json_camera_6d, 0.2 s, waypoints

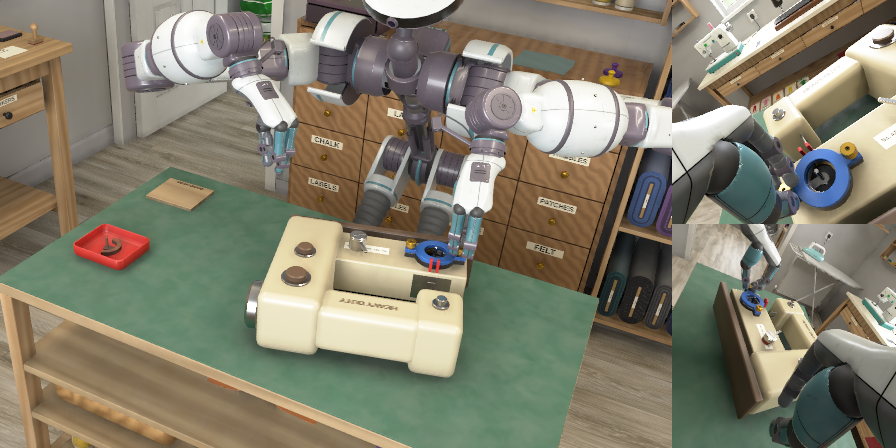R -123 -122 1482, -9 85 51, 61 45 -65, 5, tips 22 40 153, 24 77 155, 9 54 93. L 232 38 1402, -6 86 50, 17 -49 85, 6, tips 23 -42 153, 33 -66 154, 8 -71 155. Base. Camera 874, 8 -85 -52
{"right": {"position": [-0.123, -0.122, 1.482], "rotation": [0.784, -0.258, 0.564, 0.614, 0.450, -0.648], "gripper": 0.005, "thumb": [0.022, 0.040, 0.153], "index": [0.024, 0.077, 0.155], "middle": [0.009, 0.054, 0.093]}, "left": {"position": [0.232, 0.038, 1.402], "rotation": [-0.983, -0.141, 0.121, 0.175, -0.489, 0.855], "gripper": 0.006, "thumb": [0.023, -0.042, 0.153], "index": [0.033, -0.066, 0.154], "middle": [0.008, -0.071, 0.155]}, "base": [0.000, 0.000, 0.000]}

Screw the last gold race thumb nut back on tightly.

{"right": {"position": [-0.122, -0.121, 1.482], "rotation": [0.784, -0.258, 0.565, 0.614, 0.452, -0.647], "gripper": 0.005, "thumb": [0.022, 0.040, 0.153], "index": [0.023, 0.077, 0.155], "middle": [0.009, 0.054, 0.092]}, "left": {"position": [0.234, 0.039, 1.400], "rotation": [-0.828, -0.343, 0.443, 0.553, -0.377, 0.743], "gripper": 0.000, "thumb": [0.022, -0.058, 0.148], "index": [0.032, -0.058, 0.151], "middle": [0.008, -0.062, 0.150]}, "base": [0.000, 0.000, 0.001]}
